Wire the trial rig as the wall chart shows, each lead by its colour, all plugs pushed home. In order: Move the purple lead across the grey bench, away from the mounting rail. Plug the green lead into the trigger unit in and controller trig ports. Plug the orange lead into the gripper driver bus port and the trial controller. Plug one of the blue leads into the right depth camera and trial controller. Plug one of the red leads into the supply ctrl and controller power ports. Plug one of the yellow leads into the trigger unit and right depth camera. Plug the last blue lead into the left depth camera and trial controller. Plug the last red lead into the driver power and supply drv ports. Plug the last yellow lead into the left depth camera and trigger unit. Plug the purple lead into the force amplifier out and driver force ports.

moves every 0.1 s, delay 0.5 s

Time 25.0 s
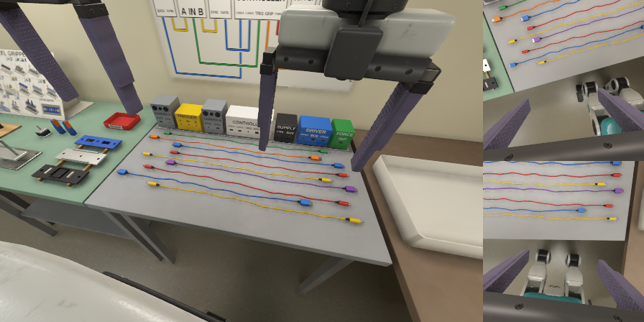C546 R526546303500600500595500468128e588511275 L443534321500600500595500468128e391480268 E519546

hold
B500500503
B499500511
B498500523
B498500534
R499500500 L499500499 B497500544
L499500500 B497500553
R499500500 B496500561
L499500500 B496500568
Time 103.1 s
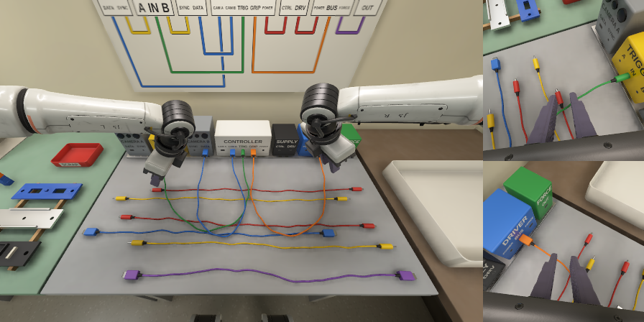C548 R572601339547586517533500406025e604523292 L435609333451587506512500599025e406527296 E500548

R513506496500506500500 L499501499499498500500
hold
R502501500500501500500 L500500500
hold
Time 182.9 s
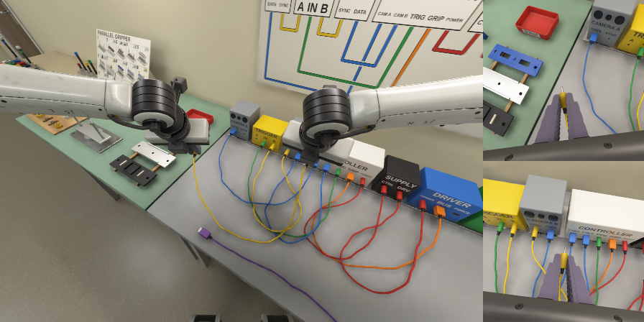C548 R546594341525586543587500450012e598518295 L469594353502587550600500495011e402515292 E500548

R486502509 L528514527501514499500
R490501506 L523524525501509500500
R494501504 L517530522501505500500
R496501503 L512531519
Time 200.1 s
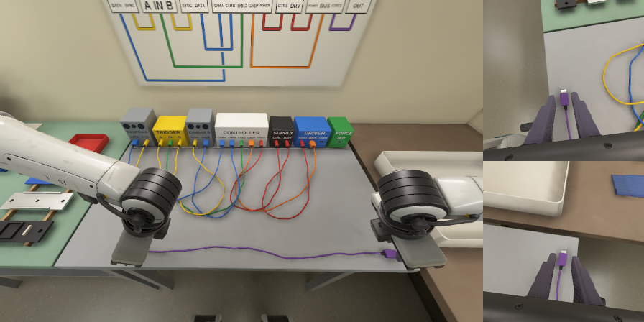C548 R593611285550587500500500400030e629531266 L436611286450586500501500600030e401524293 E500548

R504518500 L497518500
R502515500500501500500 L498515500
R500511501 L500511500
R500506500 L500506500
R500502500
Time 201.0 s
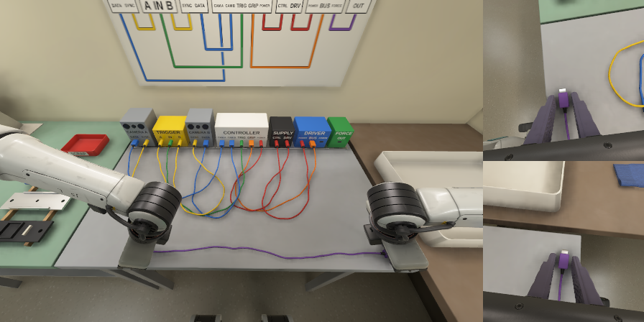C548 R595620285551586498495500400030e628535268 L434620286450587500500500600030e400530293 E500548

hold
hold
hold
hold
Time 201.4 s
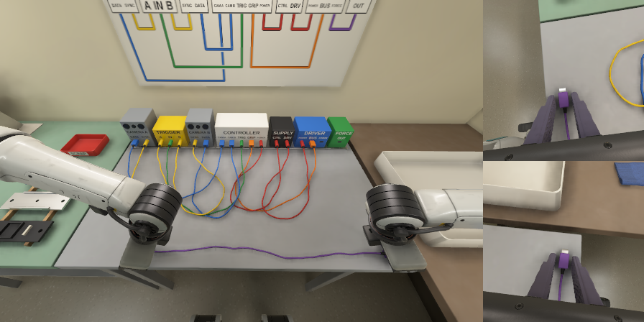C548 R595621285551586498495500400030e628535268 L434621286450587500500500600030e400530293 E500548

hold
hold
hold
hold
hold
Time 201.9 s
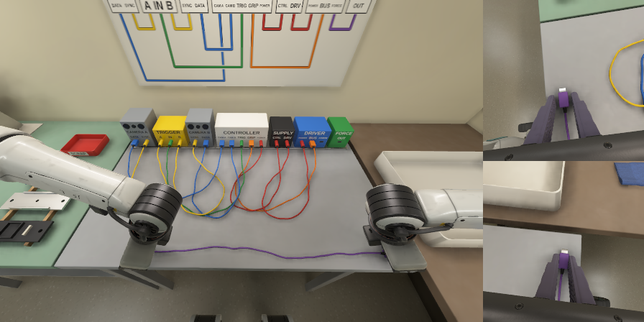C548 R595621285551586498495500400017e628535267 L434621286450587500500500600027e400530293 E500548

R497493503500496500500 L502494500500503500500
R495485507500492500500 L504488500500506500500
R493477511500487500500e499487502 L505482501500509500500e502495500
R490473514500484500500 L507478501500511500500e505484501
R486473518500483500500 L508475505500513500500
R484476521500482500500 L508474510500514501500
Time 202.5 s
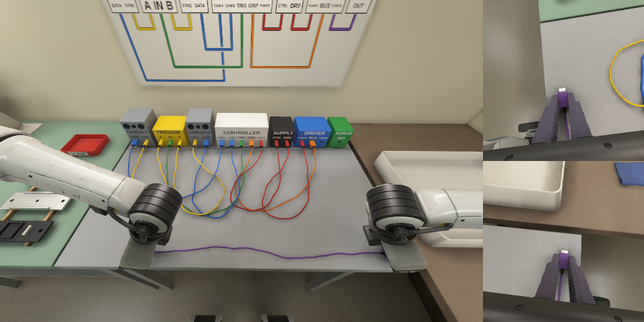C548 R595620285551586498496500400017e628535267 L434621286450587500501500600017e400530293 E500548

R480480524500482500500e488484515 L507477516500514501500
R477485526500482499500e486486519 L505482522500514500500
R476490527500481500500 L504487527500514500500
R476493527500481500500 L503490528500514500500
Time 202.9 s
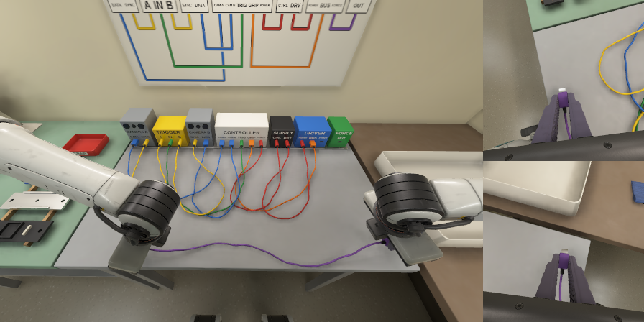C548 R590608292549587511520501402017e627529269 L438610287452587510519500598017e402522294 E500548

R475493527500482500500 L503491529501514500500
R475492528500482500500 L503493529501514500500
R475492528501481501500 L502493529500514500500
R475493527501481501500 L503493529500514500500
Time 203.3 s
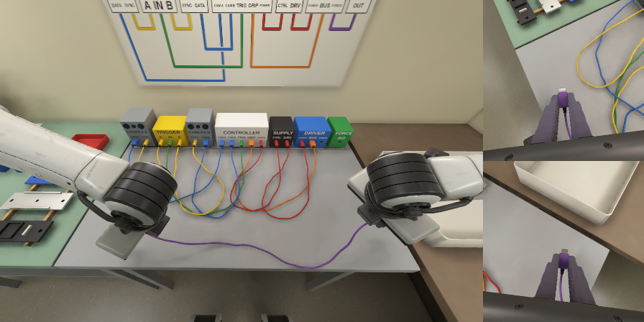C548 R580601303545586524547500412017e622524276 L440602296454587519539500592017e401516292 E500548

R475493526500482500500 L503492529501515500500
R475492527500482500500 L503492529501515500500
R475492528501482501500 L502493529500514500500e493494493
R476493527501482501500 L502493529500514500500
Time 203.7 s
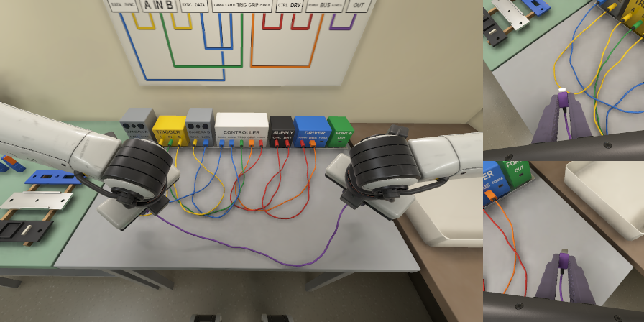C548 R569598315536586535570500428017e617521281 L441598309459587529558501581017e398514289 E500548

R478494525500483500500 L503493526500513499500
R480494522500485500500 L502494521501511499500
R486495515500489500500 L501495515501508500500
R492497508501493500500 L501497510500505500500
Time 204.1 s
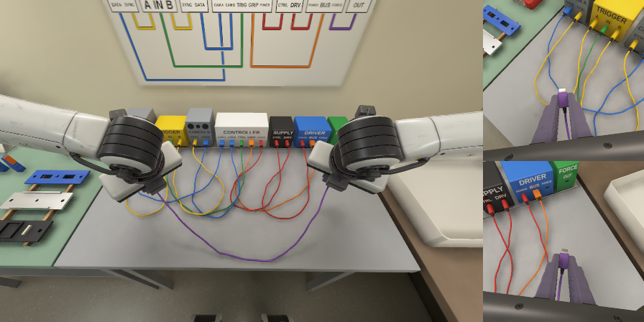C548 R560595325527586543585500447017e614520284 L442595320466587536573500568017e395513287 E500548

R495499505501496501500e500496499 L501498506500503500500
R497499503500498501500e500496499 L501499504
R498499502
hold
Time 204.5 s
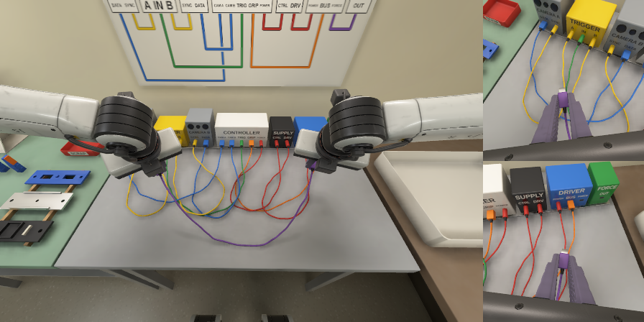C548 R550593336516586548595500469017e611518286 L443593330473587542584500554017e392512284 E500548

hold
hold
B501500497
B502500487
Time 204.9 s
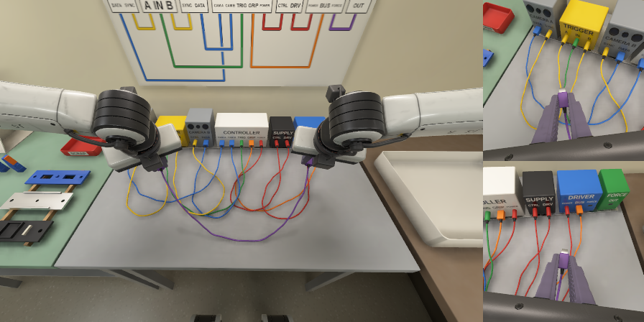C548 R548592338512586549597501475017e611517286 L443592333475587543586500551017e392512283 E500548

B504500473
R501500499 B507500458
R502500499 L501500501 B509499447
L501500501500501500500 B511499438
L501500500 B512499432
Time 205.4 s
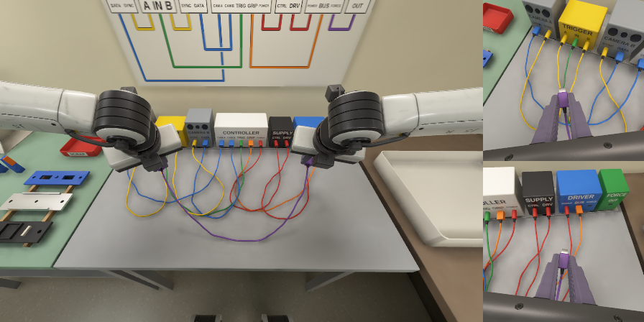C548 R548592338512586549597501474017e610517286 L443592333475587543586500551017e391512283 E500548

B512500429
B512500429
R500500500 B511499432
B510499438
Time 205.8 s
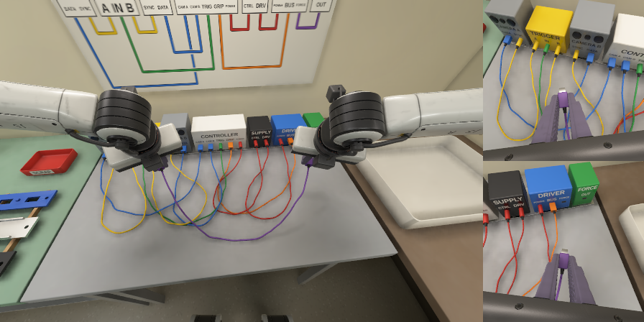C548 R548592338512586549597501474017e609517288 L444592333475587543586500551017e390512280 E500548

B509499447
R500500500500500499500 B507500458
R499500500 B505500471
B502500485
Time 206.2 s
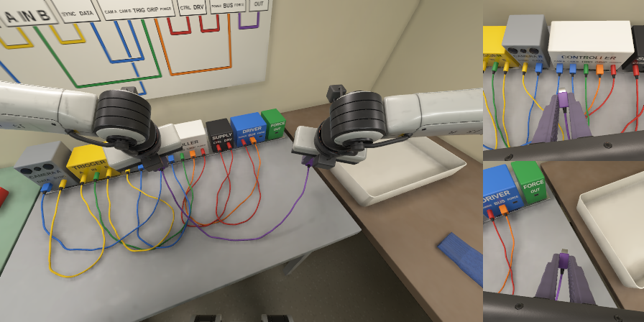C548 R548592338512586549597501475017e609517288 L444592333475587543587500550017e390512280 E500548

R499500500 L499500499
R499500500
hold
hold
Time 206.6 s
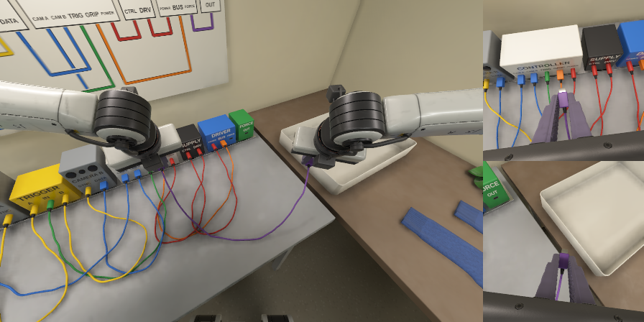C548 R548592338513586549597500475017e610517287 L443592333475587543586500550017e391512282 E500548

hold
hold
R496500504500497500500 L504501502
R490501510500494500500 L508501505
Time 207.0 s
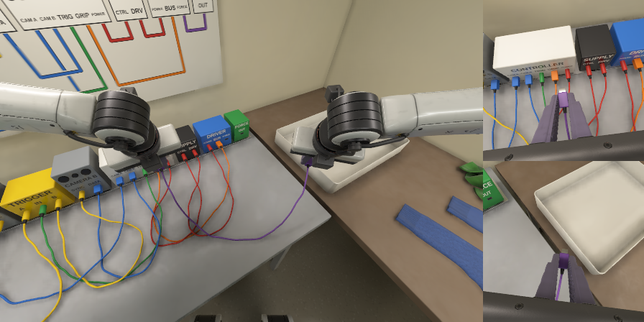C548 R548592338513586549597500475017e610517286 L443592333475587543587500550017e391512283 E500548

R483503518500490500500 L513502508
R477504524500486500500 L517503511
R473503528500484500500 L522504514
R471503530501482501500 L526504517
R470504531501481501500 L528504518
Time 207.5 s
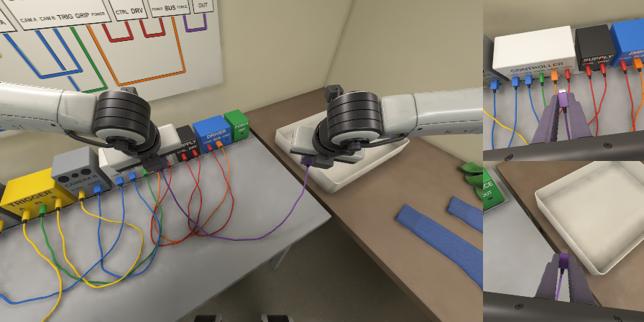C548 R547592339511586550597500478017e609517287 L445593334475587543586500550017e393512285 E500548

R470504532500481500500 L528504518
R470504531500482500500 L528505518
R470504531501482501500 L527504517
R470504531501481501500 L525503515
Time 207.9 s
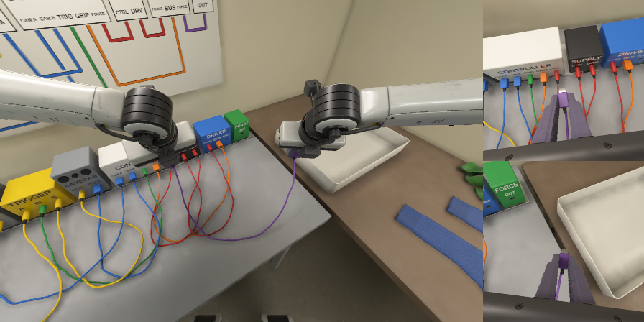C548 R536594350501586550600499499017e604519292 L453594339475587543586500550017e403513292 E500548

R471506531501482500500 L521503513
R474515529500486500500 L515503510
R478525526500491501500 L510502506
R484531521501496501500 L507500504
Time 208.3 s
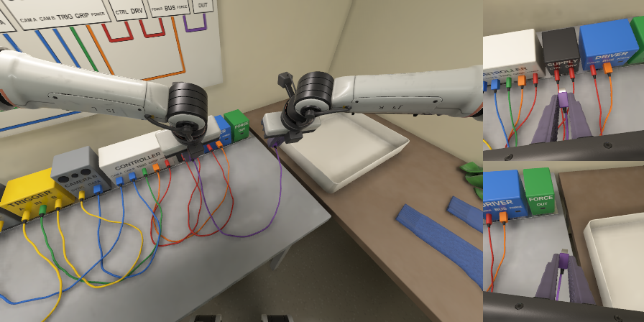C548 R525596362489587549597499523017e598521296 L464596346475587543586500550017e412514297 E500548

R489531518 L504500503
R491521517
R491511516
R494504510
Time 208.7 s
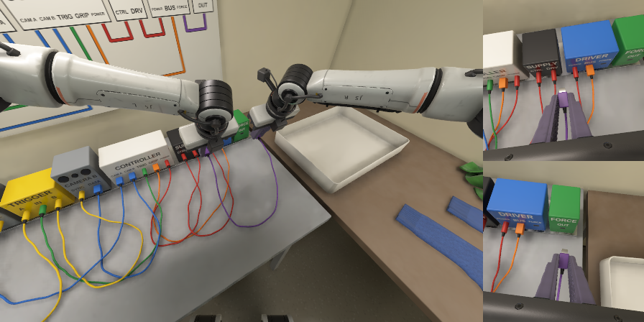C548 R512599375477587544588500547017e587527301 L472597352475587543586500550017e421517301 E500548

hold
hold
hold
hold
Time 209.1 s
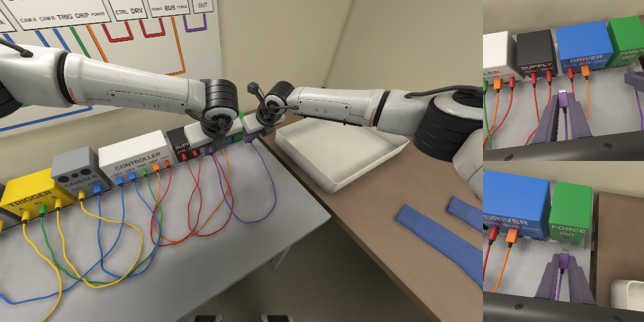C548 R506611384474586543586501550017e576536304 L474597353475587543586500550017e423517301 E500548

R500499502
R500498503
R499499504
R498500504
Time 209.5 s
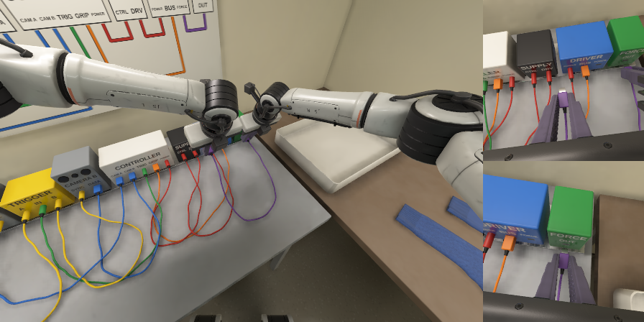C548 R504613386474586544587500550017e573538304 L474597353475587543587500550017e423517301 E500548

R498500504
R497500504
R497500504
R497500504
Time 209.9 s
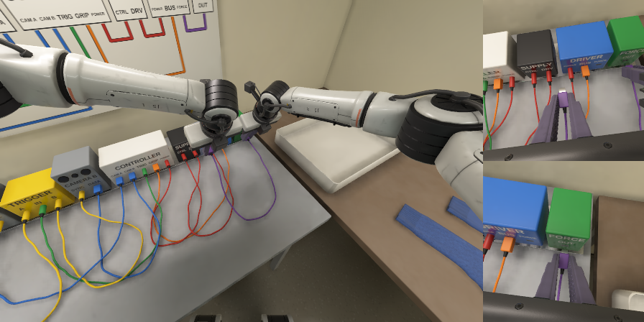C548 R504612387474586544587500550017e573537305 L474597353475587543587500550017e423517301 E500548

R497499506
R497499507501500500500
R497500508
R496500509
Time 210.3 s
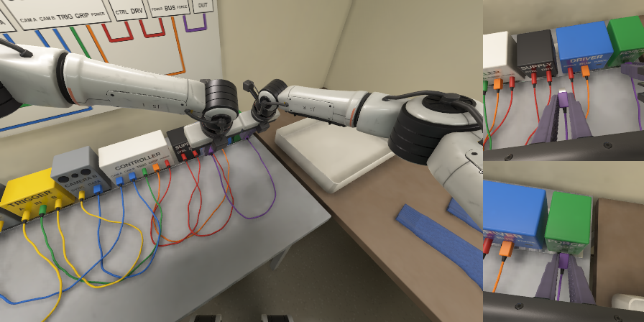C548 R503612389475586543587500550017e569538305 L474597353475587543587500550017e423517301 E500548

R496500509
R496499509
R500500501501500500500
hold
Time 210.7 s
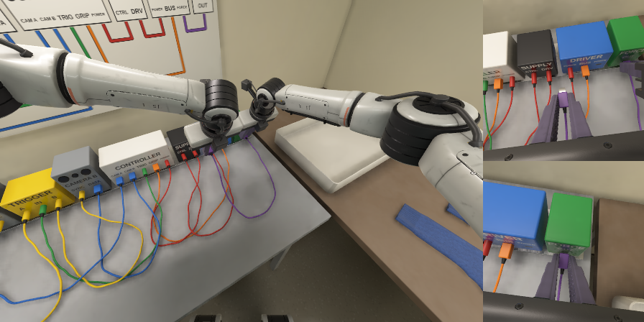C548 R502612390475587542586500550017e566539305 L474597353475587543587500550017e423517301 E500548

hold
hold
hold
hold
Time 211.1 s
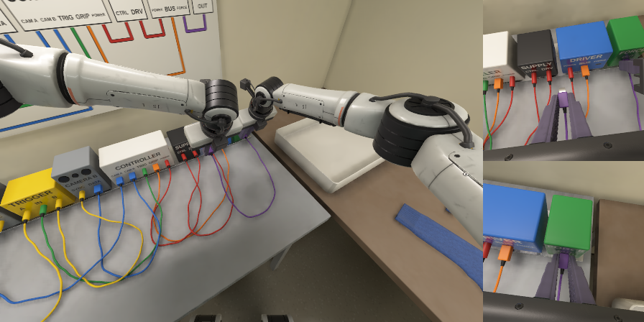C548 R502612391475587542586500550017e564540306 L474597354475587543587500550017e423517302 E500548

R500500501501500501500
R500499500
hold
hold
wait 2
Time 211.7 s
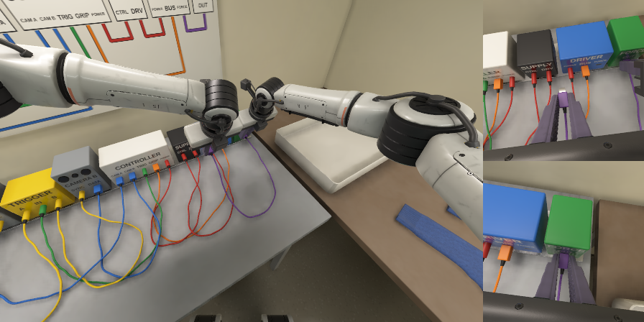C548 R502612391475587543586500550017e566539305 L474597353475587543587500550017e423517301 E500548

R500499500500500500514
R500499500500500500508
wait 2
R501495499
R502486497
R506476491
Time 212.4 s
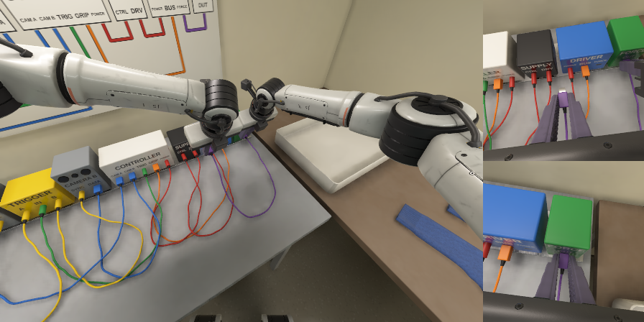C548 R502612391475587543586500550017e567539305 L474597353475587543587500550017e423517301 E500548

R512470483500499500500
R520475474500496500500
R527487465500494500500
R530496461499493500500
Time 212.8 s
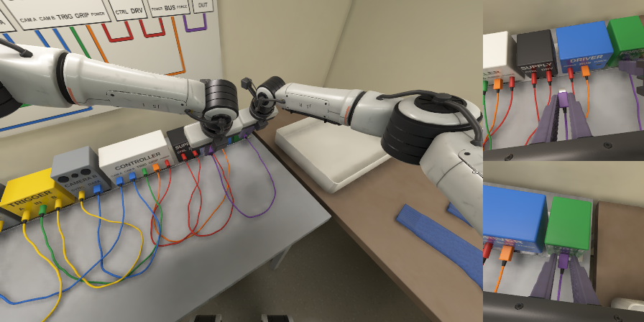C548 R502610390475586543586500550025e567538305 L474597353475587543587500550017e423517301 E500548

R531499460499493500500
R531499459499493500500 L505500503
R531499459499493500500 L514500509
R531499459499492500500 L525500517
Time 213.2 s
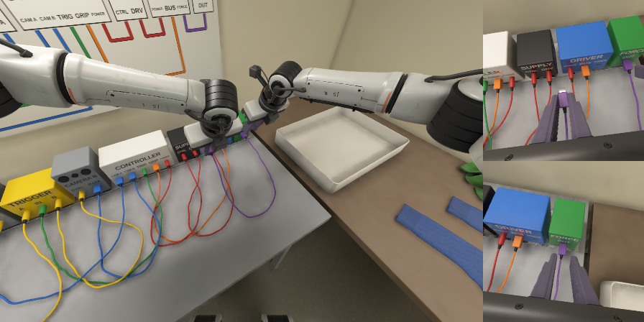C548 R509599381473586543585500553025e580530303 L474597353475587543587500550017e423517301 E500548

R530500461499493500500 L536500524
R525500466499494499500 L538505528
R519500474499495499500e521497478 L532516529
R513500483499496500500 L518526527
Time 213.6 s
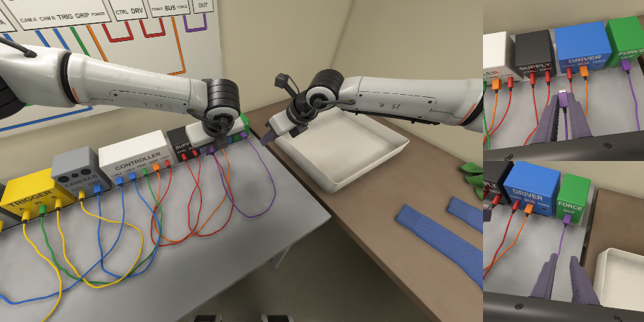C548 R523598364469586541579500562025e602528294 L476597354475587543587500550017e424517301 E500548

R507501490 L502532522
R503501495 L492528520
L489518519
L491508514
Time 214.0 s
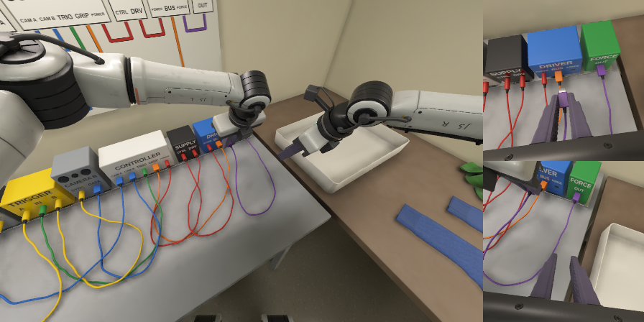C548 R535597347465586538572499569025e619528279 L492601367475587542586501551017e445524304 E500548

L496502506
hold
hold
hold
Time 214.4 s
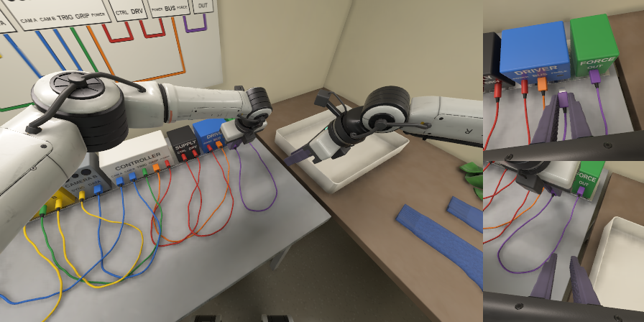C548 R538598345464586536571500571025e622528276 L491612376475587543586500550017e449532304 E500548

L499500501
L499501502
L499501503
L498500504
L498500504
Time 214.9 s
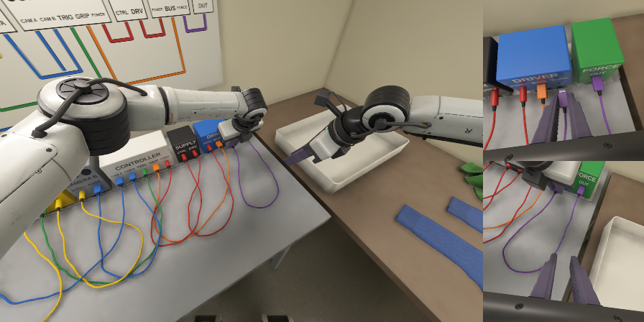C548 R538598345464586536571500571025e622528277 L490613377475587543587500550017e449533304 E500548

L498500504
L498500504
L497500504
L497500504
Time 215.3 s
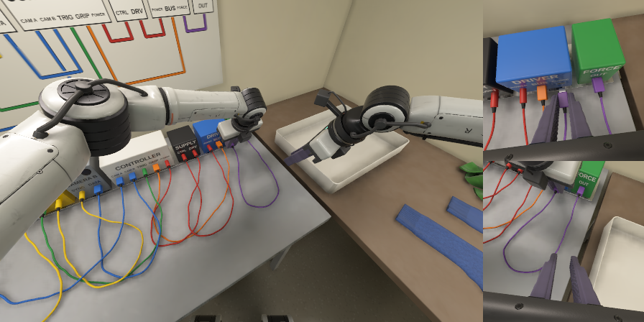C548 R538598345464586536571500571025e622528277 L489613378475587543587500550017e450534304 E500548

L497500505
L496500506
L496500508
L495501509
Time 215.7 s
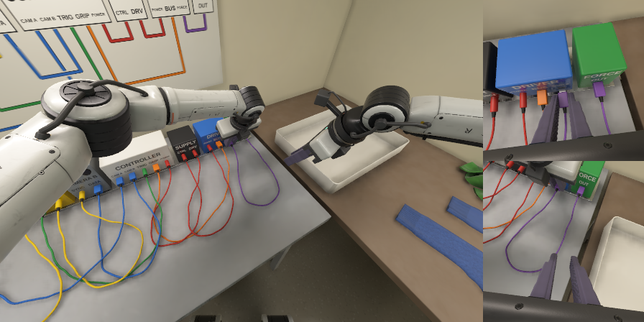C548 R537598345464586536571500571025e622528277 L488613380475587543587500550017e450534304 E500548

L494501510
L494501511
L494501511
L493501512
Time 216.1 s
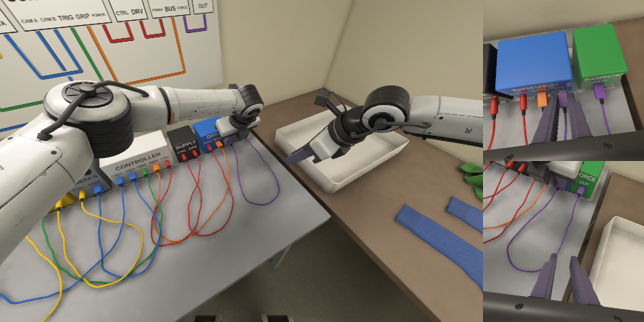C548 R537597345464586536571500571025e622528277 L488613381475587542587500550017e450535305 E500548

L500501501500500500500
L500501501501500500500
hold
hold
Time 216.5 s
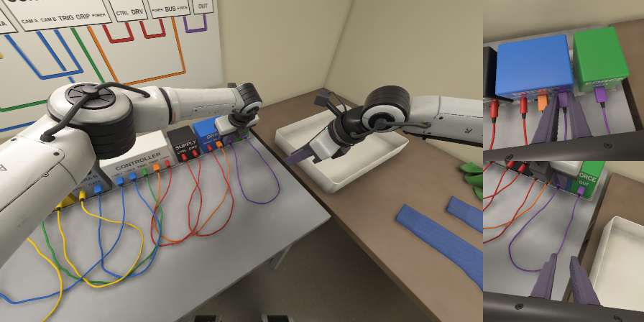C548 R537597345464586536571500571025e622528277 L487613382475587542586500550017e451535305 E500548

hold
hold
L500501501501500500500
hold
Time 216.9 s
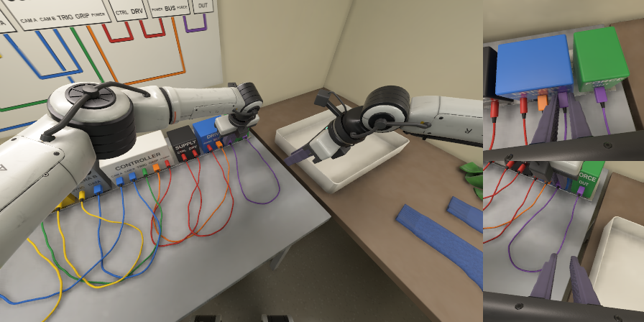C548 R538598345464586536571500571025e622528276 L487613382475587542586501550017e451535304 E500548

hold
R500499499500502500535 L500500501500500500515
R500498496500505500500 L500499500500500500508
R500496493499508500500 L501493499
R500494489498511500500 L502485497
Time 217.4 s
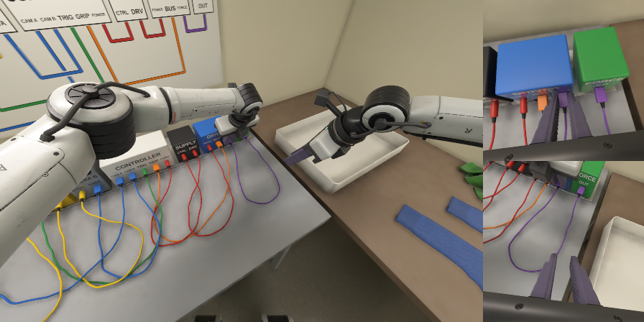C548 R538598345464586536571500571025e622528277 L487613382475587542586500550017e451535304 E500548

R500491486498515499500 L502476493
R500490485498517499500 L501471489500501500535
R499490485498517499500 L496473481499503500500
R500491484498518499500 L491477473499506500500
